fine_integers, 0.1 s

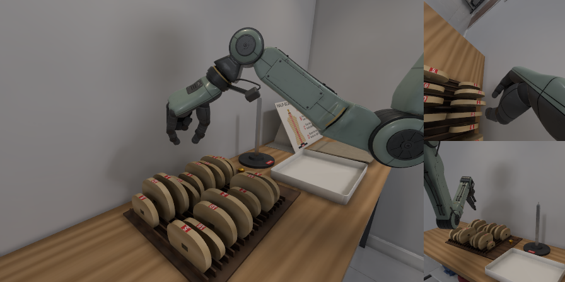R 638 194 259, 35 -21 -91, 61 79 6, 16, tips 19 31 149, 20 81 150, 8 52 90, -14 48 80. Camera 285 552 416, 57 -76 -31, -81 -59 -2
63782,19372,25897,8975,25788,-1131,1645,1950,3083,14888,2032,8053,15025,754,5224,8978,-1350,4818,8020

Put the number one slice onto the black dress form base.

65386,19547,24508,7131,25670,-964,243,2000,3687,14729,2139,7085,14816,753,5223,8782,-1350,4817,7824
